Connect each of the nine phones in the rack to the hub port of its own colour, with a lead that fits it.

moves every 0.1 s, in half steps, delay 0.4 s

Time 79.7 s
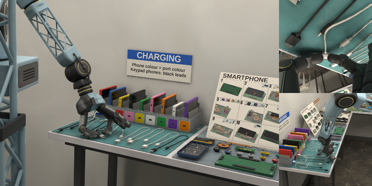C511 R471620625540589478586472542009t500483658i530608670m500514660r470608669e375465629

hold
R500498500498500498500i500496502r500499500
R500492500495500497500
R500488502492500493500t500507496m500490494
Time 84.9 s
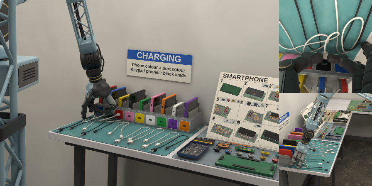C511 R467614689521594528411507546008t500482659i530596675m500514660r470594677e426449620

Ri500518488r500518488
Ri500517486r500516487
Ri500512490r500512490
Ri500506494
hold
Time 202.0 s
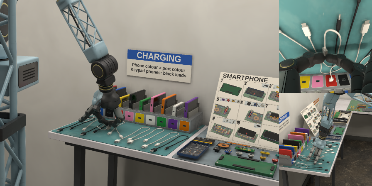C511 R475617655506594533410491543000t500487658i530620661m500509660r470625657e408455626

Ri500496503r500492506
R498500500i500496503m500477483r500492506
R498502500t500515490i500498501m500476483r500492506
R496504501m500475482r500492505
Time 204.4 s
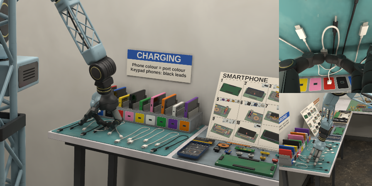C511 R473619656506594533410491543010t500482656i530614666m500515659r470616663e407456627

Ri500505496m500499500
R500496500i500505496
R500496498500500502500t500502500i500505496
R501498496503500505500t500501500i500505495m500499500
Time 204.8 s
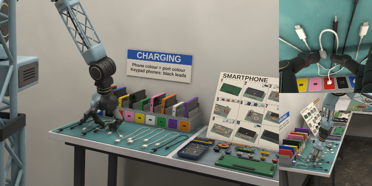C511 R473619656506594533410491543023t500476658i530616664m500521660r470623659e407457627

R501500496504500507500i500504496
R502500498503500505500i500504496
hold
R500498498
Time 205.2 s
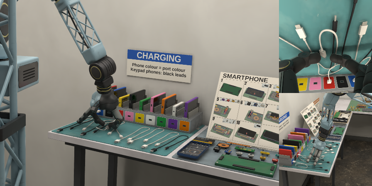C511 R473618656505594533410490543020t500478658i530621660m500520660r470623659e409456626

hold
R500500500
Ri500505496
hold
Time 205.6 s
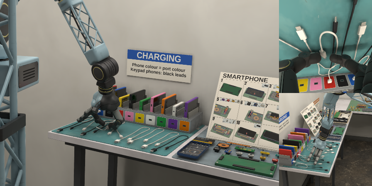C511 R473618655502594535411486543019t500478658i530621660m500520660r470623659e410456626

hold
Ri500501499
R504500497500498502500m500499500
R508498490501492506500t500503499i500497502m500495498r500501499
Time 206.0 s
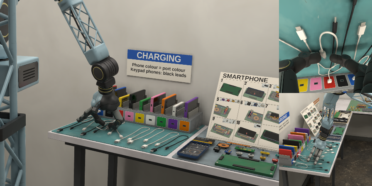C511 R473618655502594535411486543019t500478658i530623659m500520660r470623659e410456626

R510500490504490509500t500501500i500499500m500498500r500502498
R509502494504494511500t500502499i500499501m500497498r500501499
R505504497504498509500t500505498i500496504m500493497r500498501
R504506497t500501500i500501499m500501500r500503497
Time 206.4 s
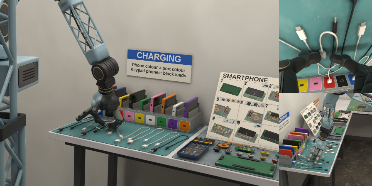C511 R473618655501593535410485542018t500478658i530625657m500519660r470623659e413456626

R504506497500500502500
R502506500500500502500i500503497m500505502r500503497
R500504500500500500500m500502502r500503497
R500504498499500496500t500499501m500501501r500503497
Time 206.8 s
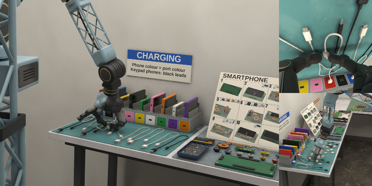C511 R475619654493592538410478538009t500481657i530622659m500514658r470619662e419457625

R498504500497500495500t500498501r500503497
R498504500496500493500
Rr500503497
R500504500499500496500r500503497
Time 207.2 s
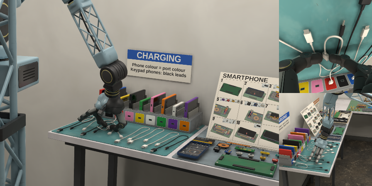C511 R475620653493592538410478538013t500481657i530624657m500518660r470619662e420458625

hold
Rt500498502r500505496
hold
hold
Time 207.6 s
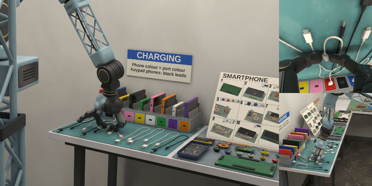C511 R475620653497593536409482538014t500481657i530625657m500518660r470617664e416458626

Rt500502501m500496500r500506494
R500502500t500504501m500495500
Rm500495500
Rt500504500m500500499
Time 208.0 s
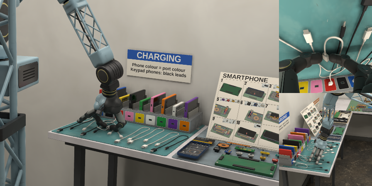C511 R475620653498593536409484538014t500481657i530625657m500518660r470620662e415458626

Rt500501499i500499501m500497498r500505496
Rt500503497i500496504m500493496r500502498
Rt500505496i500493506m500489495r500497502
Ri500493506r500493506
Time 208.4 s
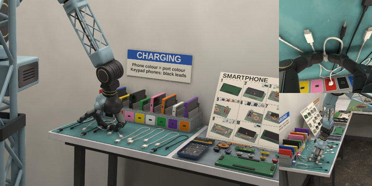C511 R475620653498593536409484538009t500483659i530625657m500515661r470620662e415458626

Rt500506497i500492506r500493505
Rt500506497i500492506m500494498r500496503
Ri500492506r500496502
Ri500492505r500495503
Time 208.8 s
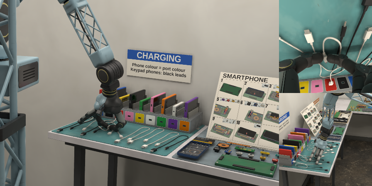C511 R475620653498593536409484538004t500483658i530620661m500510657r470616665e415458626

Rt500507497i500492505
Ri500492505m500493498r500494504
R496500501500500502500i500492505r500494503
R496496501
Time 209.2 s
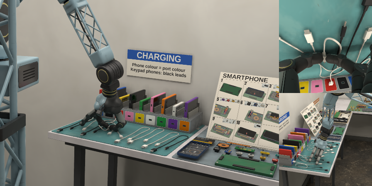C511 R475620653498593536409484538004t500483658i530611668m500510658r470609669e415458626

R498492498501500504500
R499488496503500504500t500507496i500498501m500492496r500496502
R499484496503500504500
R499482496503500504500t500507496r500495502
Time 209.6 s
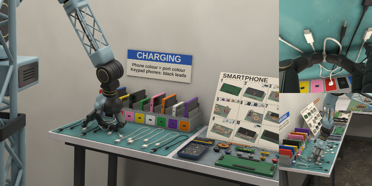C511 R475620653498593536409483538003t500483658i530602673m500510658r470602673e416458626

R499482496501500504500
R499486496501500504500e501492496
R500490498
R500496498500500502500
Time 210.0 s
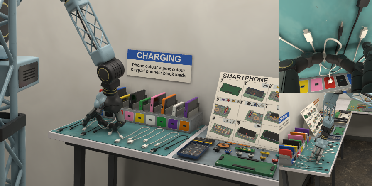C511 R474618653496593537409481538003t500484658i530599675m500510659r470599675e417456625

R500498500
hold
hold
hold
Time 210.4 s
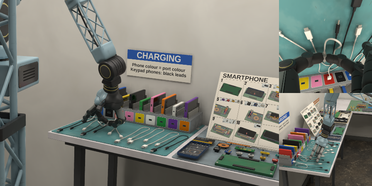C511 R474615652494592538410478538003t500484658i530599675m500510658r470595676e417453624

hold
Ri500506497r500507497
Ri500507496
Rr500507497
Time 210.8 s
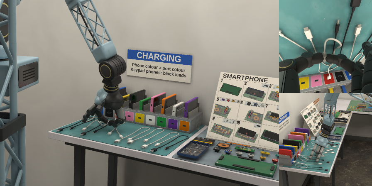C511 R474615652493592538410478538003t500484658i530599675m500510658r470595676e418453624

Ri500506496r500507496
Ri500506496r500506496
Ri500506496r500506496
Ri500506496r500506496
Ri500506496r500506496
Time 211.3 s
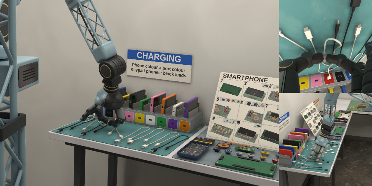C511 R474615652493592538410478538003t500484658i530606671m500510658r470604672e418453624

hold
hold
R499498494500510498500
R499496488498522498500
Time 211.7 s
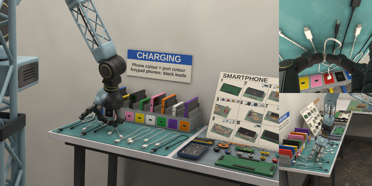C511 R474615652493592538410478538003t500484658i530614666m500510658r470611667e418453624

R498494482498534498500
R498492480496544499500
R495492475496556499500
R496492470493564497500
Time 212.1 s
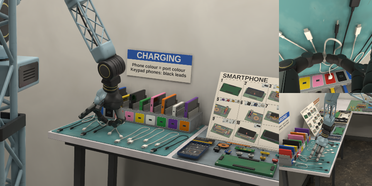C511 R474614651496592538412479542003t500484658i530616664m500510658r470613666e417453623

R496492472494566499500
R492494473496568501500
R492498473496568501500e480482492
R490500473496568501500
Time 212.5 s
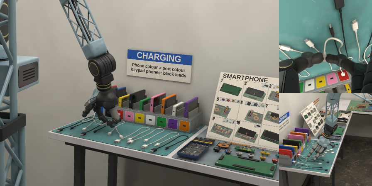C511 R474613645512594533438481576003t500484658i530616664m500510658r470613666e410447621

R491500477498568500500
R493498477498568502500
R493498477498568502500
R493500475498568502500
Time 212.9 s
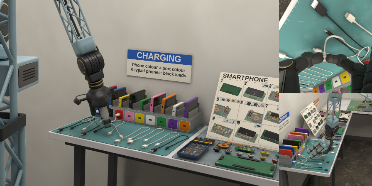C511 R473612639525595521483483597003t500484658i530616664m500510658r470613666e407442619

R491500475498568502500
R491498477498568502500
R492500479498568502500
R490502482498568500500
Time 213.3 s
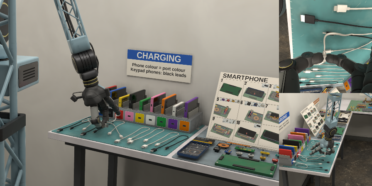C511 R471612634530595508528483594003t500484658i530616664m500510658r470613666e409440617

R490500482498568500500
R490500482498568502500
R490500482498568502500e530504498
R490502482496568501500e531510500
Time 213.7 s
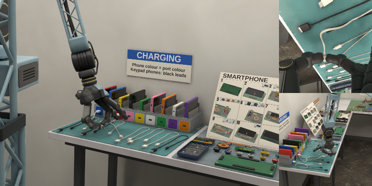C511 R469612628528595490576484563003t500484658i530616664m500510658r470613666e414439616

R490502484496568503500e531510500
R491502486496568503500e533510499
R492502483496568503500e538510496
R491504486497568505500e540510496
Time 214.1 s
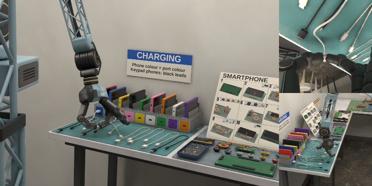C511 R467612625520595478596485523003t500484658i530616664m500510658r470613666e418439616

R493504487499570504500e544510495
R496504489499570504500
R498508490497566507500
R499512494498552509500
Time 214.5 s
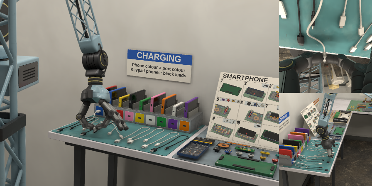C511 R464613621502595469593487466003t500484658i530616664m500510658r470613666e426442615

R505516503501506506500
R510518510503458504500
R509516514500442502500
R509512514500448500500
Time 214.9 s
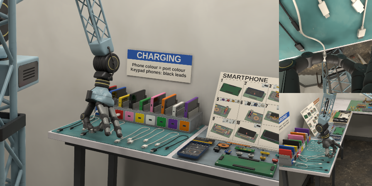C511 R463615619483594471567489427003t500484658i530616664m500510658r470613666e436444614

R508512511500464500500
R505514505500478500500
R502512502
R500504502502496498500
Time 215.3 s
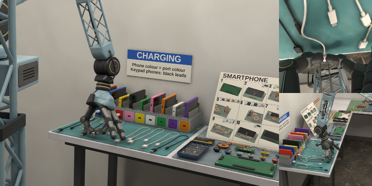C511 R465618621490594468586491450003t500484658i530616664m500510658r470613666e435447616

Ri500502498r500506495
hold
Ri500504497r500506495
Ri500506495r500505496
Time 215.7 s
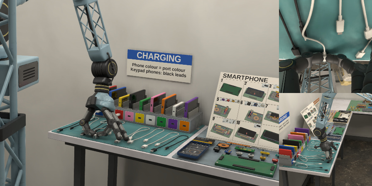C511 R466620622496594467592491463003t500484658i530616664m500510658r470613666e432450618

hold
hold
R500498498500492502500
R499496496500484502500
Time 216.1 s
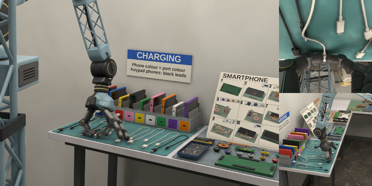C511 R466620622496594467592491463003t500484658i530621660m500510658r470620660e432449618

R497492495500474500500
R496492493500464498500
R497494495500458500500
R497498495500454500500
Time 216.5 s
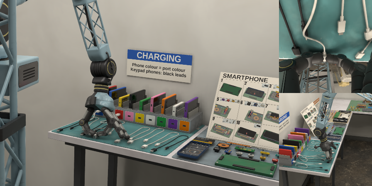C511 R466620622497594467594492468003t500484658i530620661m500510658r470622659e432449618

R497498496500454500500
R495498497500454500500e478492501
R497500496500456502500
R502502498498464502500
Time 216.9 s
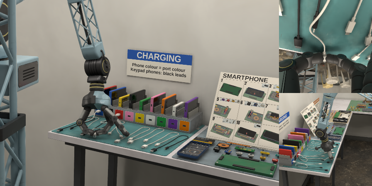C511 R465619621507594468600492498003t500484658i530620661m500510658r470622659e426446618

R502504502499492504500
R504508507499520504500
R508510507498526502500
R503508504498522502500
